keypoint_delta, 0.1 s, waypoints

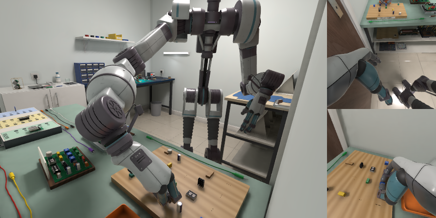R 2 347 344, 20 94 29, 71 7 -70, 0, tips 24 42 133, 27 72 135, 9 54 82. L 448 326 838, -22 88 42, 33 -34 88, 119, tips 21 14 152, 30 -130 154, 6 -130 154. Base. Camera 376, 1 31 95, 100 -2 0

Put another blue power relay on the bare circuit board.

R501494500501500497495500503t502511495i502490495m500500498 L498499501503502499503501498t500500500i500500500m500500500 B500500500
